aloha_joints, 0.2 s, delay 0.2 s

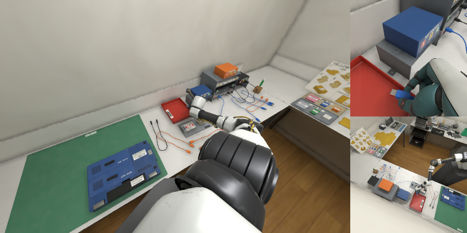R joints -14 56 81 16 -48 119, 384 -662 106, 51 6 -86, -4 -99 -10, 3, tips 16 34 125, 16 59 126, 7 45 62, -10 43 56, -22 42 51. Torso joints 448. Base. Head -50 48. Camera 41 -67 748, 43 -51 -75, -77 -64 0
[-0.245, 0.973, 1.422, 0.282, -0.845, 2.074, 0.03, 0.016, 0.034, 0.125, 0.016, 0.059, 0.126, 0.007, 0.045, 0.062, -0.010, 0.043, 0.056, -0.022, 0.042, 0.051, 0.448, 0.000, 0.000, 0.000, -0.871, 0.838]

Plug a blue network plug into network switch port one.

[-0.311, 0.997, 1.343, 0.176, -0.842, 2.350, 0.00, 0.017, 0.046, 0.121, 0.018, 0.047, 0.122, 0.007, 0.045, 0.062, -0.011, 0.042, 0.057, -0.022, 0.042, 0.051, 0.448, 0.000, 0.000, 0.000, -0.868, 0.839]
